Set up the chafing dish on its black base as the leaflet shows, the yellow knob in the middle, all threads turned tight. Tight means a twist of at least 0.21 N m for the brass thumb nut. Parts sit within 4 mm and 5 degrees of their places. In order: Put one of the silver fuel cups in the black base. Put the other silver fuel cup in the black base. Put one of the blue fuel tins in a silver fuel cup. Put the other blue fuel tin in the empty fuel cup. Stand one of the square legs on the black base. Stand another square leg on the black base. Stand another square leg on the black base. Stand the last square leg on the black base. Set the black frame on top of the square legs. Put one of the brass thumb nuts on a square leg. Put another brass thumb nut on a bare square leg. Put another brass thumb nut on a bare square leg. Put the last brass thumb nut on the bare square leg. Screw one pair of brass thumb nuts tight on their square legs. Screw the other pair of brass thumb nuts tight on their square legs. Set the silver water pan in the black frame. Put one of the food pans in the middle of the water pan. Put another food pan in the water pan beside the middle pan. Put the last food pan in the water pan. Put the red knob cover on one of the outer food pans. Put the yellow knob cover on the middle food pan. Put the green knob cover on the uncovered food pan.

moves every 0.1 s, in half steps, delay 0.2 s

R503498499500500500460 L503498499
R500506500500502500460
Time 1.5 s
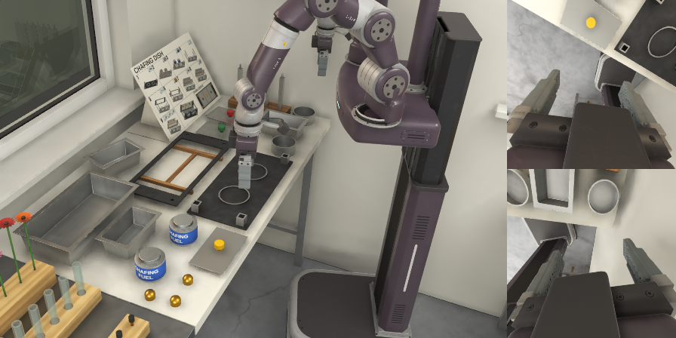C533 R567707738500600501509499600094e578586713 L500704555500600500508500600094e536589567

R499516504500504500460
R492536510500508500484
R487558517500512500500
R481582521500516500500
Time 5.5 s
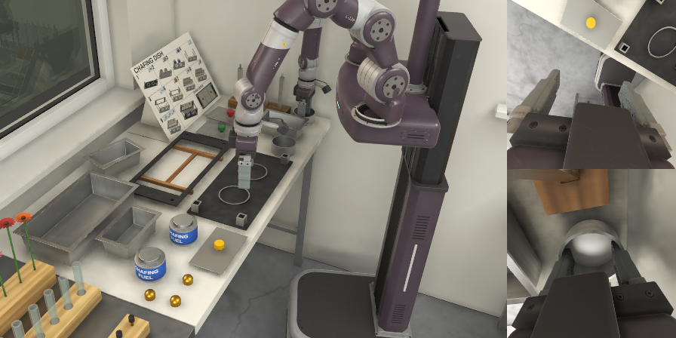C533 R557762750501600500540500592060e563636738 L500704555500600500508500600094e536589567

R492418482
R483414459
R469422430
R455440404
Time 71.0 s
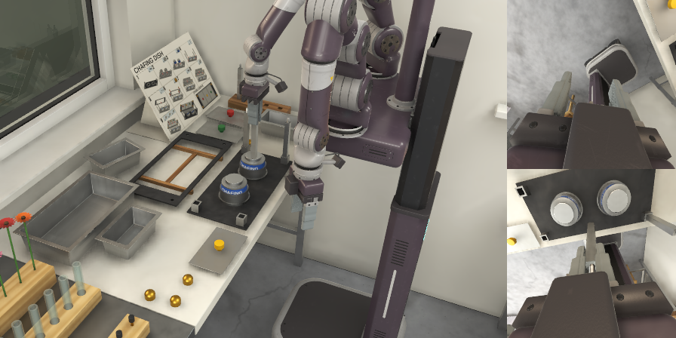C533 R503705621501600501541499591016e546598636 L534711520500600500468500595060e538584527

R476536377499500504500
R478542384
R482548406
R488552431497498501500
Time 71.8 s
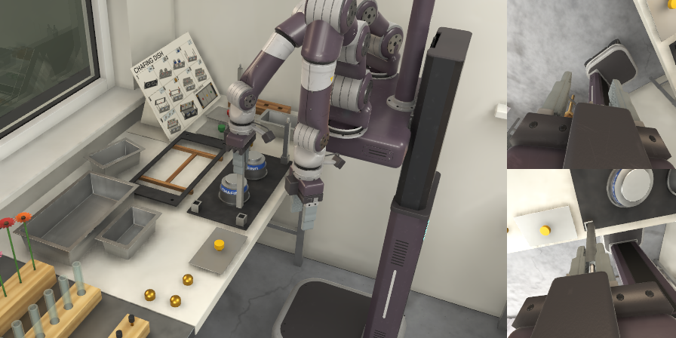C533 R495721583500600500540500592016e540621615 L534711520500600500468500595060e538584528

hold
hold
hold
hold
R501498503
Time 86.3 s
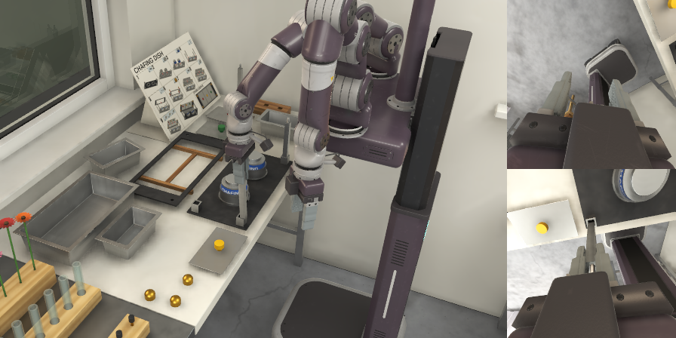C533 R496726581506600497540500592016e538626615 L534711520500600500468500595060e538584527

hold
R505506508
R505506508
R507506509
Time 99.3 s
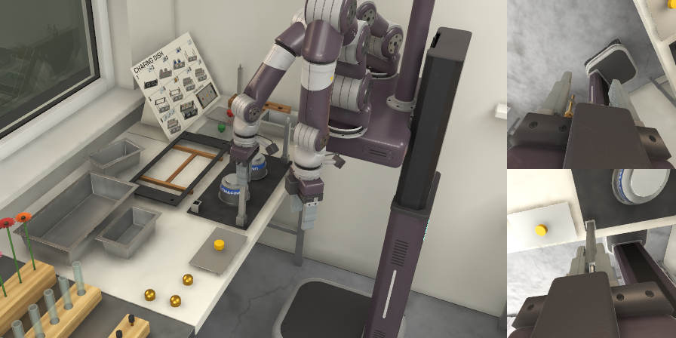C533 R498728582499600498540502592016e540625614 L534711520500600500468500595060e538584528

R502506501
R502506501
R502508501500500500500
R500508500
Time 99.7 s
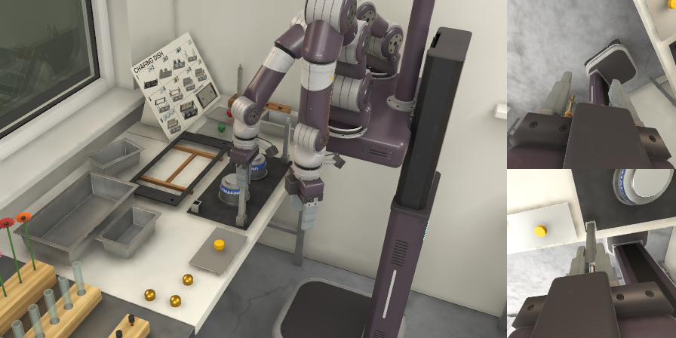C533 R498730582499600498540502592016e539626614 L534711520500600500468500595060e538584527

R502508501
R501506503502500501500
R501506503
R501508503501500498500
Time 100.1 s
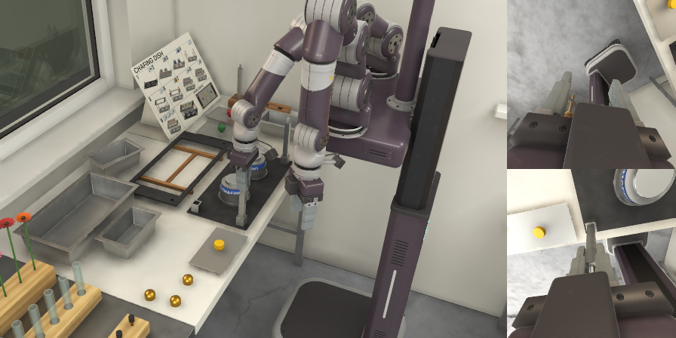C533 R498732581499600498540502592016e539628613 L534711520500600500468500595060e538584527

R501508503
R503510503
hold
hold
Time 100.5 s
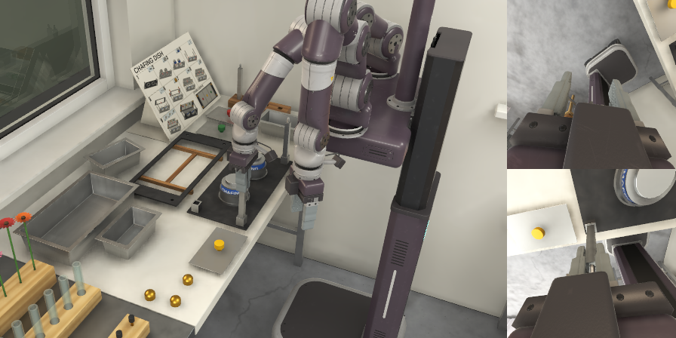C533 R498733581500600499540501592016e539629613 L534711520500600500468500595060e538584527

R503508503501500498500
hold
R505506504503500499500
hold
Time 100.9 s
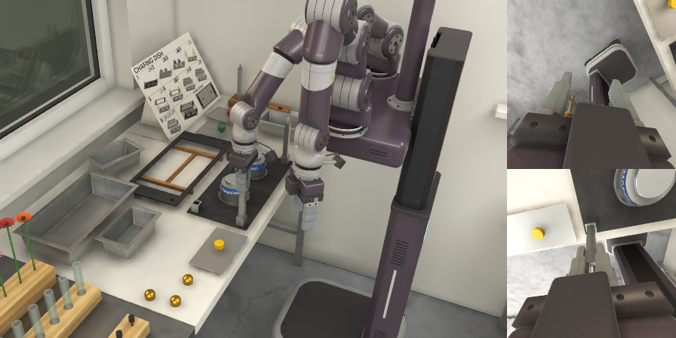C533 R497733581500600499540501592016e539629613 L534711520500600500468500595060e538584527

R501498503500500500500
hold
R499498502
hold
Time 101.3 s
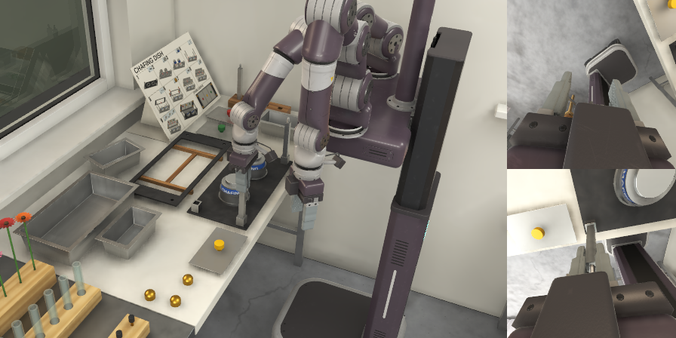C533 R497733581500600499540501592016e539629613 L534711520500600500468500595060e538584527

hold
R502498501500500500524
hold
hold
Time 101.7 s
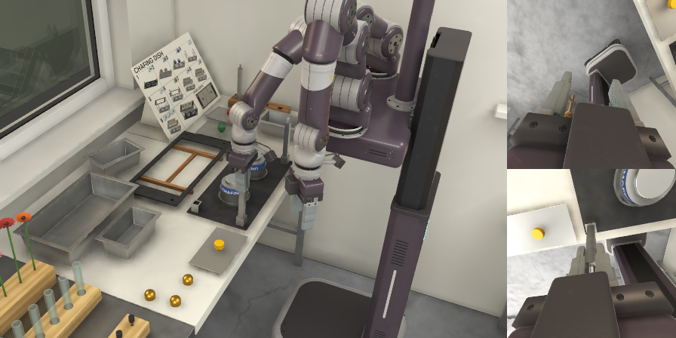C533 R497733581501600499540500592021e539629613 L534711520500600500468500595060e538584528

R501500503
hold
hold
hold
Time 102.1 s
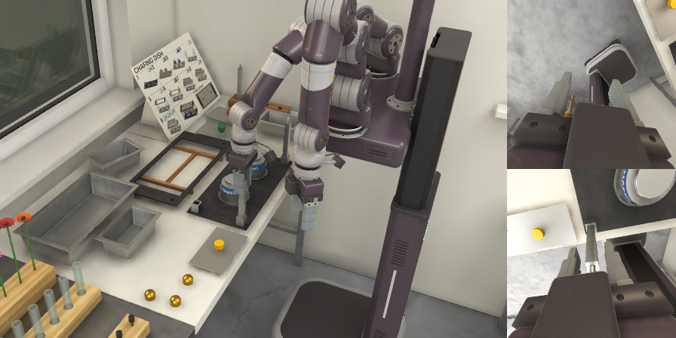C533 R497733581501600499540500592040e538629613 L534711520500600500468500595060e538584528

hold
R501486503
R501470503
R502444501
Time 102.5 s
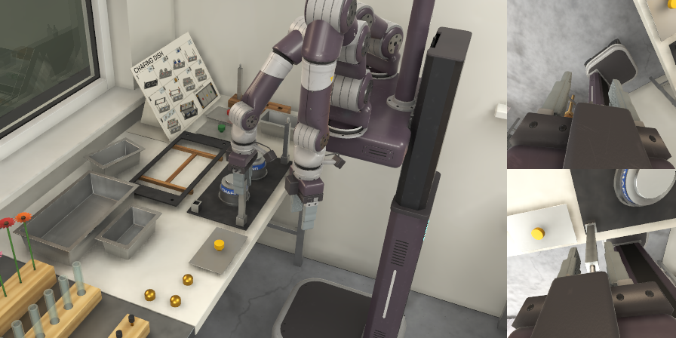C533 R497732581501600499540500592040e539629613 L534711520500600500468500595060e538584527

R503424503
R505422510
R505434526500500500500
R510450557
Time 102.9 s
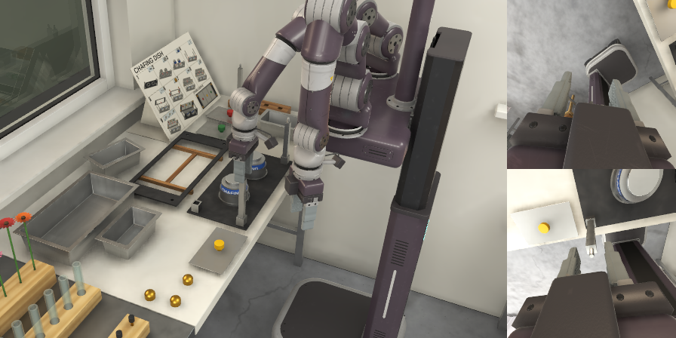C533 R498721582500600499540501592040e540621614 L534711520500600500468500595060e538584528

R515462589
R519472614
R521480626
R522488633
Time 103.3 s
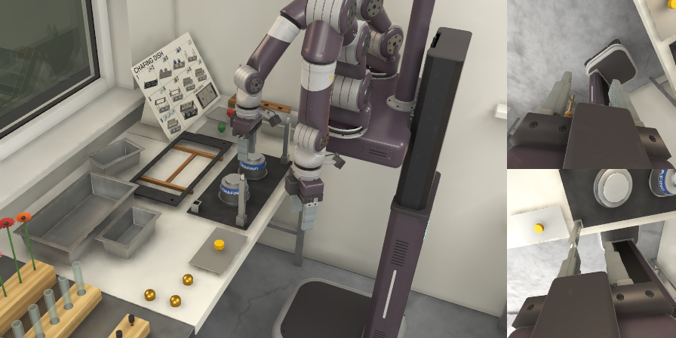C533 R500711598500600499540501592040e544606625 L534711520500600500468500595060e538584527

R522494633
R523496631
R525498631
R524500633
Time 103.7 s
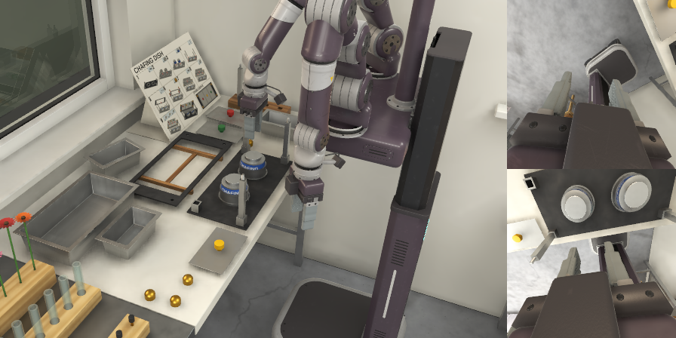C533 R504709621500600498540502592040e546599636 L534711520500600500468500595060e538584527

R522502633
R523504631
R521506630
R522506633
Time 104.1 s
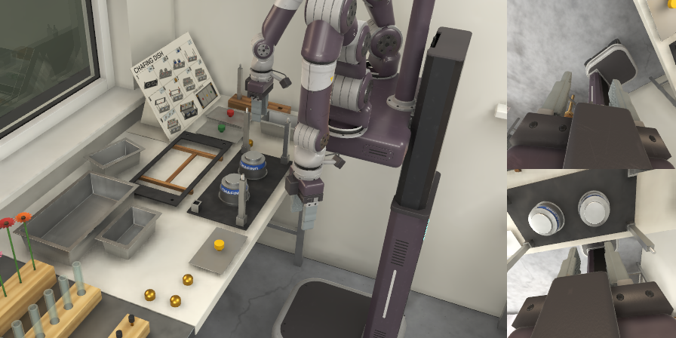C533 R510709651500600498540502592040e548594655 L534711520500600500468500595060e538584527

R520506632502502501500
R520506632
R522508633
R522508633
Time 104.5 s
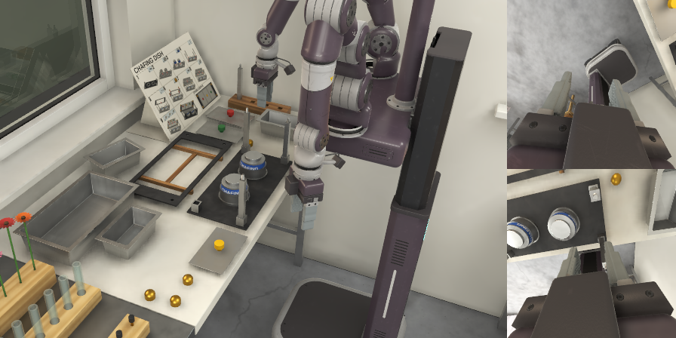C533 R514711678499600498540502591040e550594670 L534711520500600500468500595060e538584527

R522510633
R520510632
R522512633
R522512633
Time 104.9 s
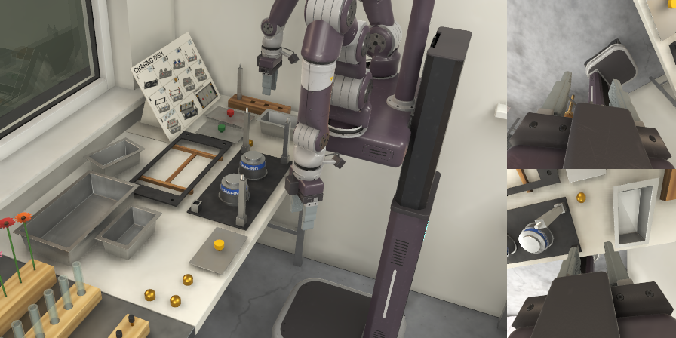C533 R519712701499600498540502592040e552596682 L534711520500600500468500595060e538584527

R522512633
R520512632
R521512630
R519512619
